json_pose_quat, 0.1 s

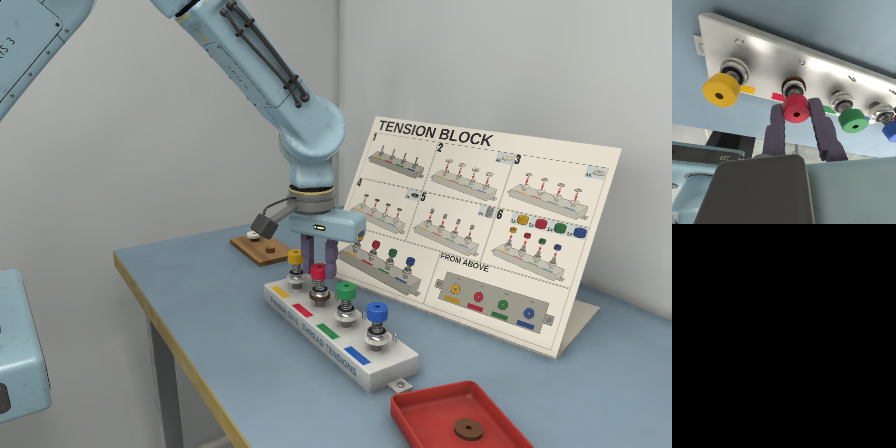R 541 -155 92, -1 0 -100, 50 -87 0, 25. Camera 162 -804 427, 51 79 -34, 84 -54 0
{"arm": {"position": [0.541, -0.155, 0.092], "rotation": [0.001, 0.967, 0.257, -0.003], "gripper": 0.025}}

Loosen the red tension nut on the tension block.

{"arm": {"position": [0.537, -0.160, 0.092], "rotation": [-0.004, 0.871, 0.490, -0.003], "gripper": 0.000}}
